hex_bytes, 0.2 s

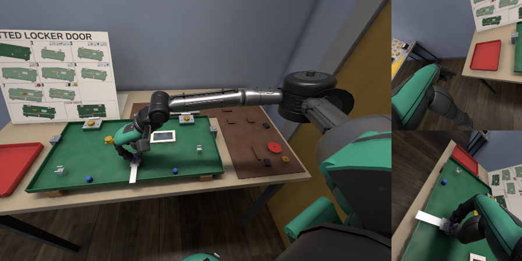R -181 430 309, -1 100 3, -100 -1 3, 11, tips 15 32 125, 24 57 126, 6 60 125, -10 43 56, -22 42 51. L -523 239 27, 0 100 1, 76 1 -65, 96, tips 15 12 123, 21 -106 124, 4 -106 125, -13 -107 122, -28 -104 102. Base. Head -30 40. Camera 499, 4 70 71, 100 -5 0

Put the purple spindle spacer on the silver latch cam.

7FC7E8800800800800FFF800800800800800800800800800800800800800800800800800800800800800000800800800800800800800800800800800800800800800800800800800800
